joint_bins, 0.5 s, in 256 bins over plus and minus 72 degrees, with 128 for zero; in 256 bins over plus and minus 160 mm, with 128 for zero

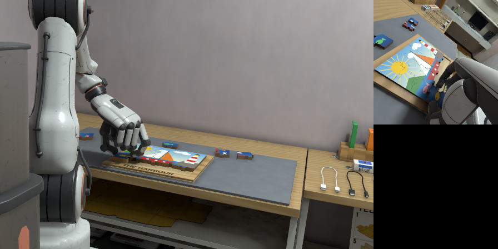R joints -25 6 112 -64 98 98, 498 54 28, 1 -2 -100, -1 -100 2, 23, tips 24 36 155, 24 98 156, 9 64 89, -14 61 80, -31 60 72. Torso joints 310. Base. Camera -592 -445 434, 93 27 -24, 29 -95 8

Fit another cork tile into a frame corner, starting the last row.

128 129 129 129 126 130 16 128 123 130 127 133 130 128 128 128 128 128 128 128 128 128 128 128 128 128
